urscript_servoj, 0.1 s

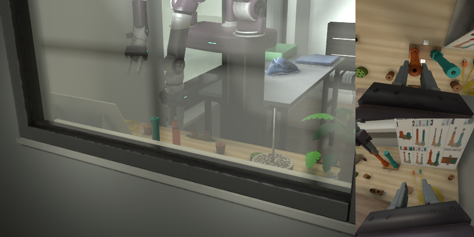R joints 47 0 83 97 98 48 1, 330 -241 270, 61 42 -67, 56 -83 -1, 38. L joints -5 51 31 83 1 15 -167, 450 150 158, 0 0 -100, 15 -99 0, 32. Torso joints 974. Base. Camera 1567 1337 766, -65 -68 -34, -72 70 -3
servoj([0.8285, -0.0012, 1.4467, 1.6947, 1.7074, 0.8340, 0.0121]) # right
rq_move(152) # right
servoj([-0.0951, 0.8981, 0.5329, 1.4442, 0.0152, 0.2650, -2.9106]) # left
rq_move(168) # left
set_torso([0.974])
set_base([0.000, 0.000, 0.0000])

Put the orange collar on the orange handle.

servoj([0.8270, -0.0017, 1.4460, 1.6951, 1.7080, 0.8336, 0.0133]) # right
servoj([-0.0956, 0.9037, 0.5321, 1.4397, 0.0173, 0.2631, -2.8129]) # left
rq_move(195) # left
set_base([0.000, 0.000, -0.0003])
